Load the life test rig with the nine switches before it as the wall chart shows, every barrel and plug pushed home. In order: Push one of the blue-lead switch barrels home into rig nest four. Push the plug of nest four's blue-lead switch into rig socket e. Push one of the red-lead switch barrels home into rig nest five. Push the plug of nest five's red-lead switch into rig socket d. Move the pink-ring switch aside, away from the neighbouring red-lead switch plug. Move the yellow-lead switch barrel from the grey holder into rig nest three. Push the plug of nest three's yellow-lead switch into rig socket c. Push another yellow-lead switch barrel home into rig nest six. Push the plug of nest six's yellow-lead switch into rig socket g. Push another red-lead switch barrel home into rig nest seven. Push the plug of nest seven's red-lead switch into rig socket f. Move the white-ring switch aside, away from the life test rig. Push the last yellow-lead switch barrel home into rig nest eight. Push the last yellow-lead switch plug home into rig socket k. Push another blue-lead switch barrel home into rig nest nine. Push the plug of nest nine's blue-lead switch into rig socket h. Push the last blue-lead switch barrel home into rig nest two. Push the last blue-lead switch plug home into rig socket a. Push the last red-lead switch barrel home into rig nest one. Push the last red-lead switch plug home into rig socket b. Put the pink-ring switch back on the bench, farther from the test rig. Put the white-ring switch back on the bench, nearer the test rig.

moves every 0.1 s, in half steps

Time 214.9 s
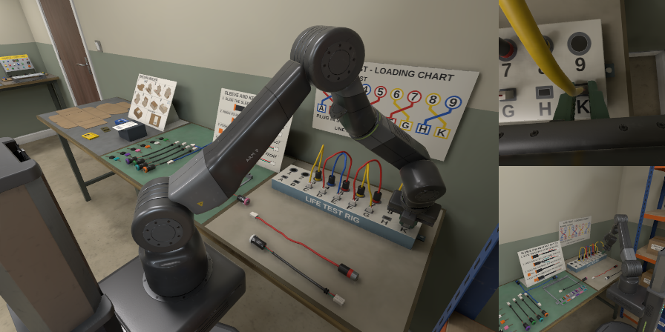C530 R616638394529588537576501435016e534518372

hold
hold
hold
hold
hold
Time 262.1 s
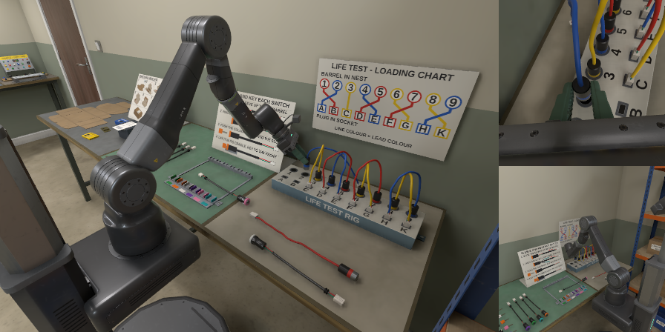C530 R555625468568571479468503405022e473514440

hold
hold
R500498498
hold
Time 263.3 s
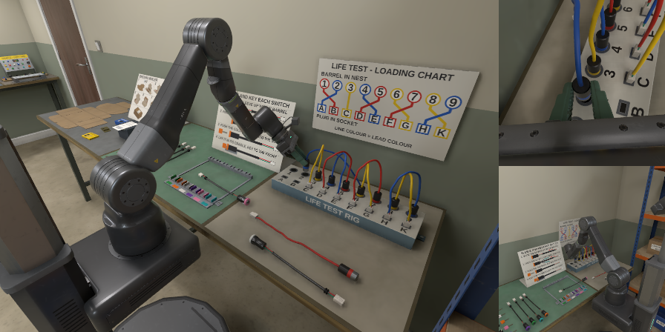C530 R554626468568570479468503405022e473514441

hold
hold
R500502498
R500508498
R498510498500500498500
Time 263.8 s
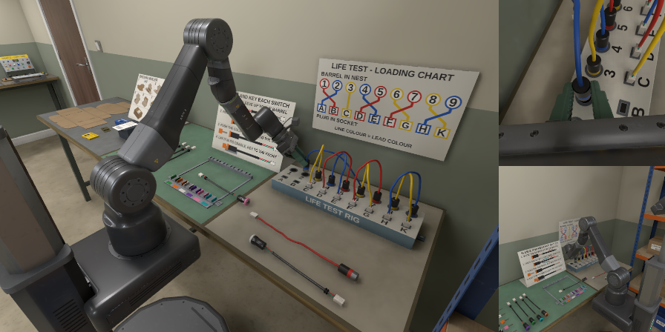C530 R555627468568570479468503405022e474515442

R498510498
R498508498498500498500
R500508498
R498508500
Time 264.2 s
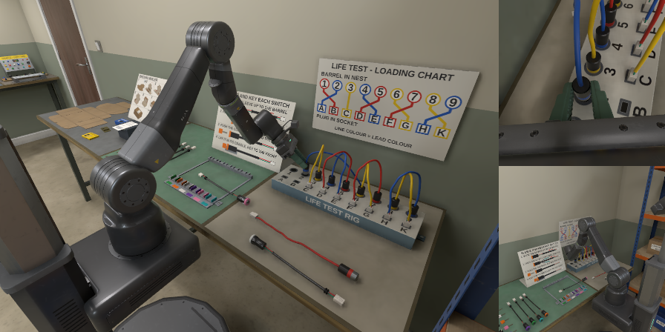C530 R554630468569569478468502405022e475517443

R498508498
R498508498
R500510498
R500510498
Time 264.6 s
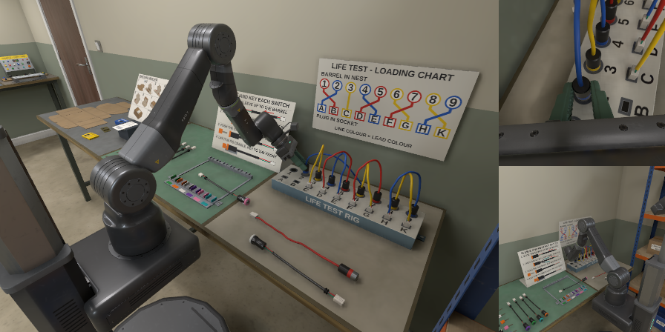C530 R554632468569569478468502405022e476518443

R500510500
R500512500
R500512498
R500516498
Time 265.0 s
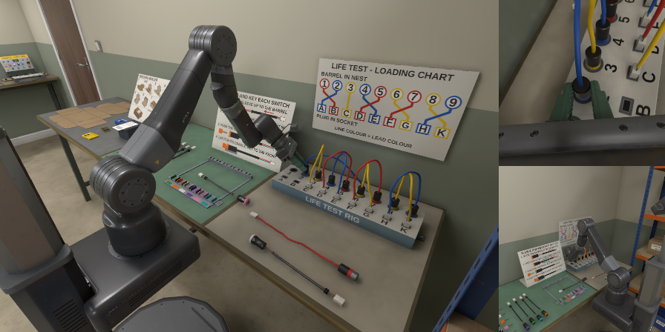C530 R554633468569569477467502405022e477519444

R500518498
hold
hold
hold
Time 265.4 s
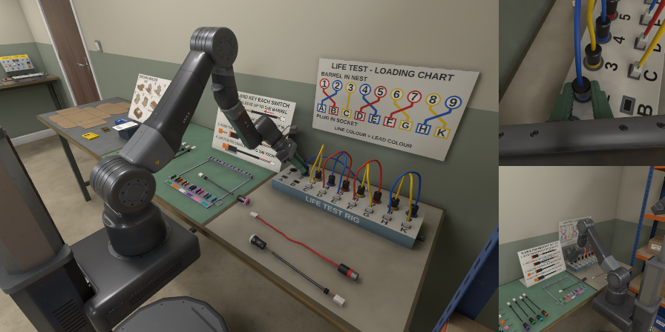C530 R554634468569569478467502405022e477520445

hold
R498502500
R498498500502500502510
hold
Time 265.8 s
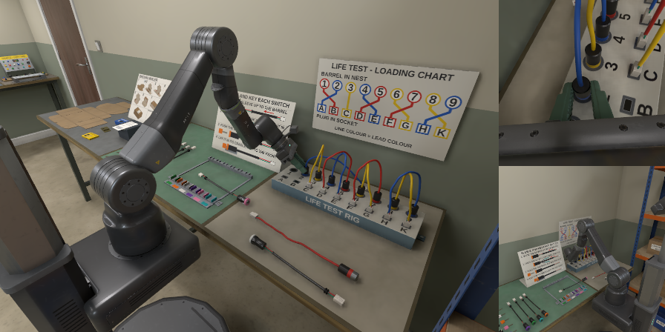C530 R554634468569569478467502406022e477520444

hold
hold
hold
hold
R492488501
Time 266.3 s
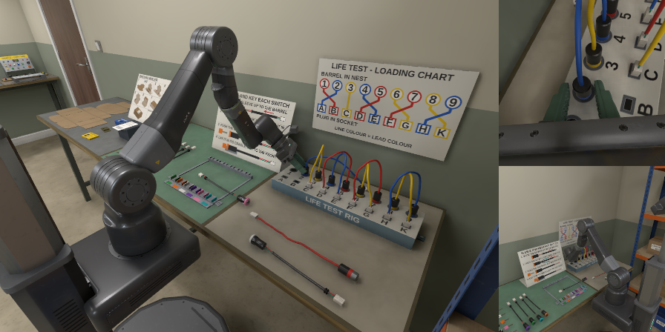C530 R554634468569569478467502406032e477519444

R484474504
R477452509500498502500
R473432513500494504500
R480422522503484510500
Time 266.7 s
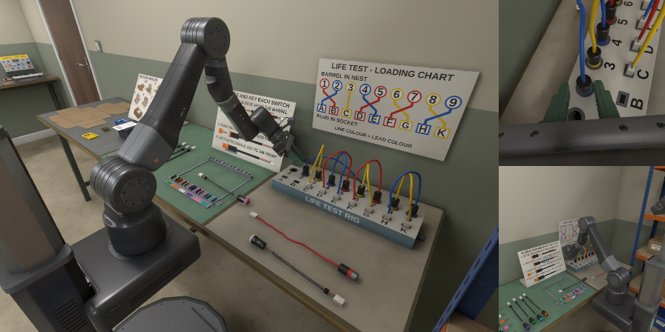C530 R550625470568570480469502405032e471513442

R495424529504476518500
R512438533505470524500
R518452534503466526500
R522464532501464526500
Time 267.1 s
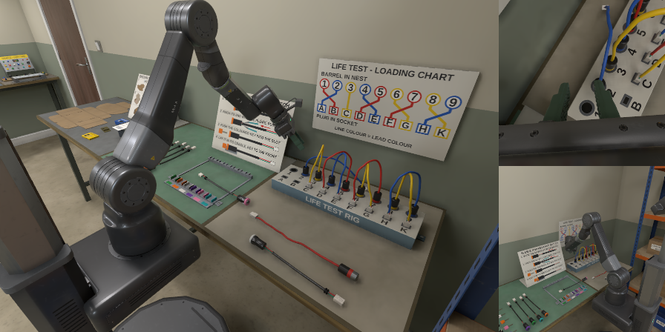C530 R551612477559581495490502401032e465505434

R521468528501462526500
R519472526499460526500
R518472522497458526500
R518474518493452529500
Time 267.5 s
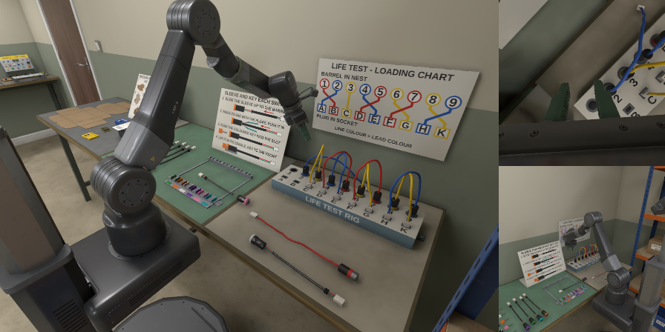C530 R556606483541591509518502402032e468505432

R520472514489442531500
R516470502485430532500
R515468488481422530500
R511468471476416525500
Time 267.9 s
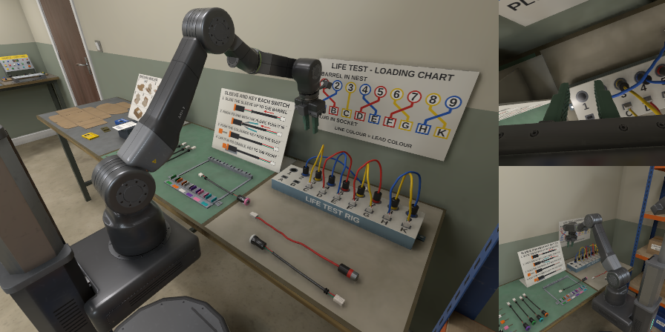C530 R560599484514598512563501422032e477510432

R510474459476412521500
R513482448475412515500
R518492444477410509500
R530504440478408504500
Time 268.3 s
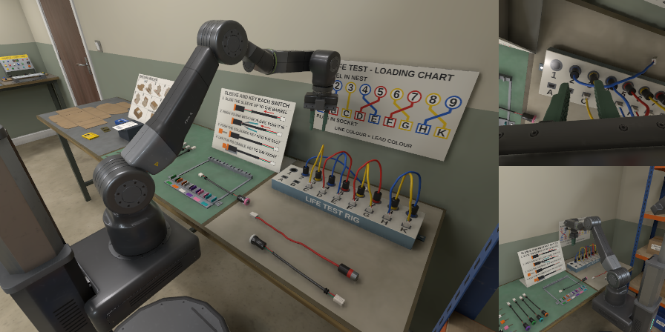C530 R564595473499600498597501477032e484516432

R540514441482408500500
R556530444486408498500
R569540448487408495500
R583554453489410493500
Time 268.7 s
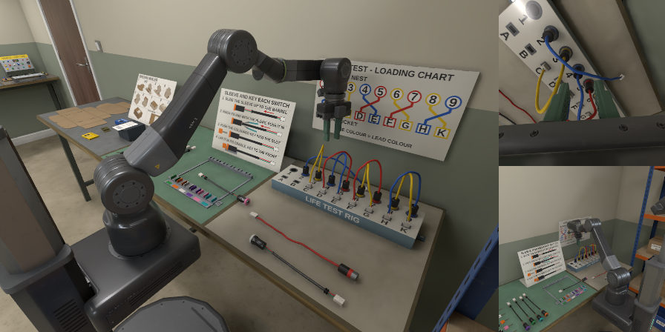C530 R576601462505599487590501543032e491522432

R590564456493412493500
R590576462495418492500
R587582469497428492500
R570578476499444494500
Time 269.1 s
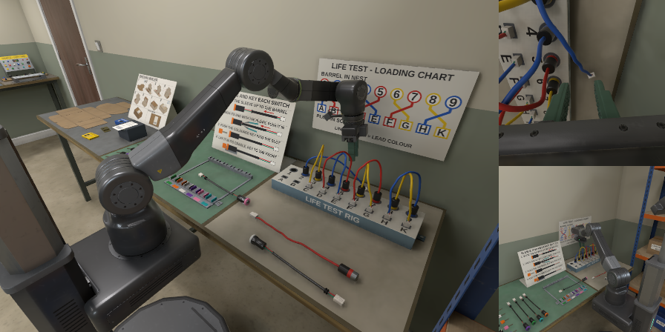C530 R595617453516598490550501587032e502534430

R550570483500462496500
R527550491500480498500
R510534497502492498500
R502512500
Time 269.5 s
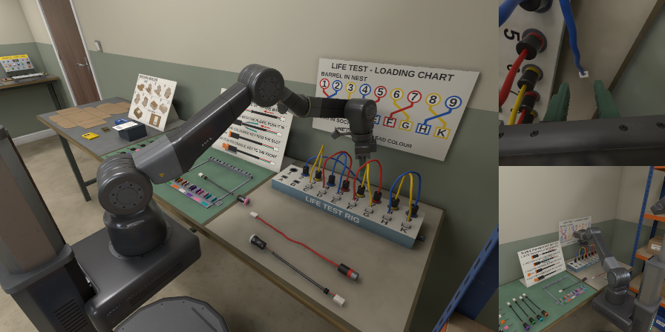C530 R603629451519598493533500595032e508542429

hold
R498498500
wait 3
R496498502
hold
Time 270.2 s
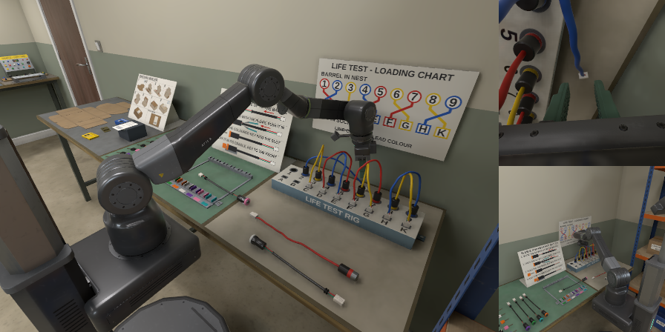C530 R603630451520598494533500595032e508542429

hold
hold
R517514494498492502500
R535532490498486504500
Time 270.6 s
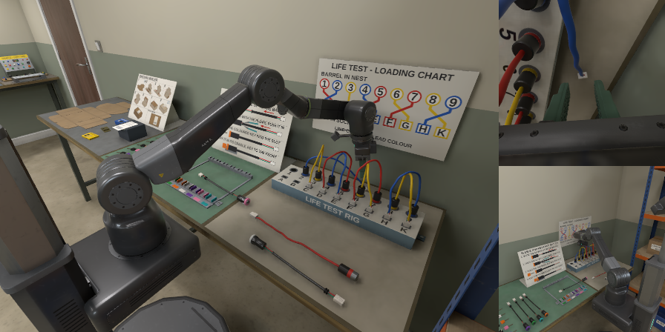C530 R604631451519598494530500595032e509545429

R533548490500486504500
R520546496500490502500
R506538497
R498530498
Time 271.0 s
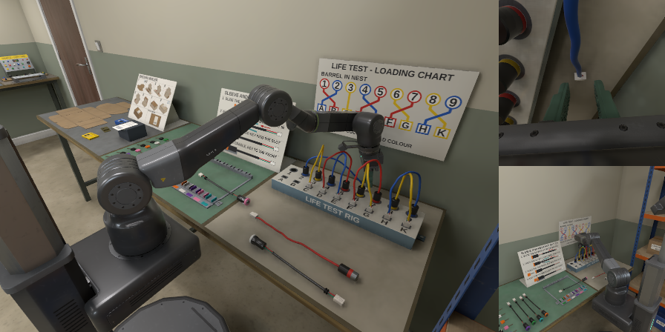C530 R610641450517598495523501597032e514557429

R496524498
R494524501
R496520500
R496514500
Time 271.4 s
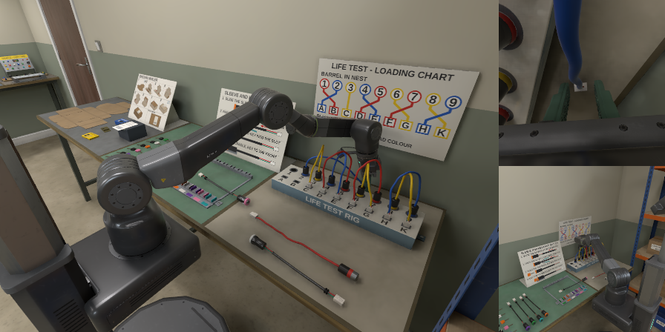C530 R609647450517598495523501597032e514559429

hold
hold
hold
R498498500500500500468
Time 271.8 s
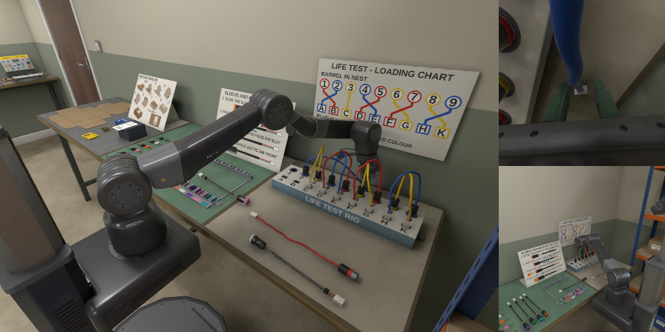C530 R609647450517598495524501597032e515559429

hold
hold
hold
hold
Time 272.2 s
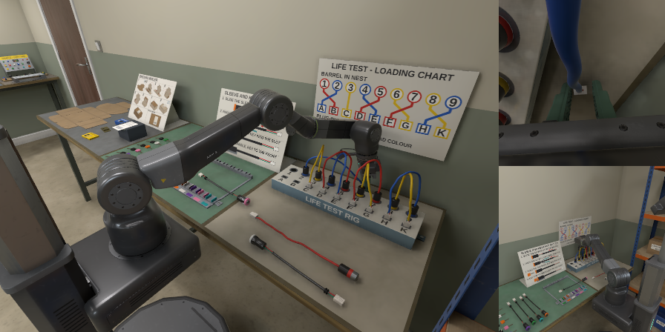C530 R609648450517598495524501597016e515559429

hold
hold
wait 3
R496484498
R494468499500502498500
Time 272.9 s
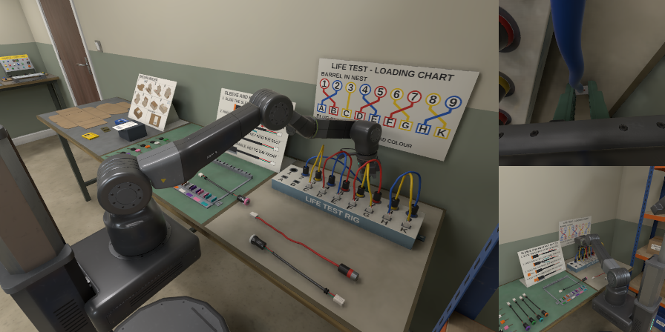C530 R609647450517598495524501597016e514559429

R489444495500506496500
R483422492500510496500
R472398487500518496500
R462384484497526494500
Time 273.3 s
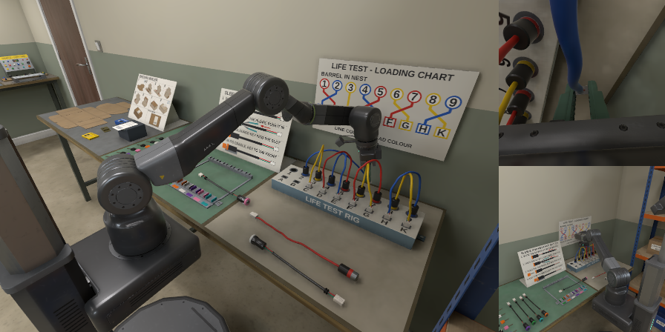C530 R606631448520598493531500595016e510545428

R452378483495532494500
R444380482496536496500
R436386483498540496500
R426392486500544498500
